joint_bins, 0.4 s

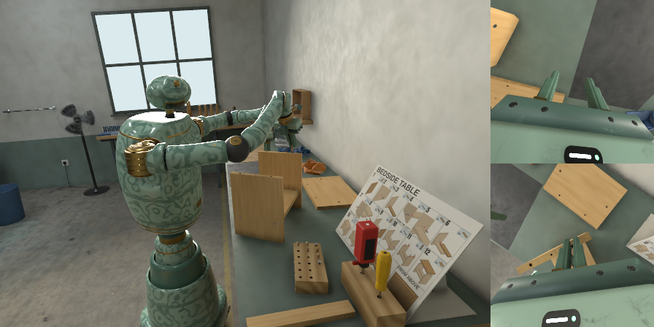R joints 97 -10 -55 58 105 -116 -140, 564 129 1126, 21 35 -91, 87 -49 1, 6. L joints 93 73 -76 113 135 -123 98, 426 373 1011, -1 -1 -100, -28 96 0, 50. Torso joints 301. Base. Camera 575 -1039 1443, -18 93 -32, 98 17 -7

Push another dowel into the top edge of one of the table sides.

123 128 126 129 123 132 126 0 128 128 128 128 128 128 128 116 128 128 128 128
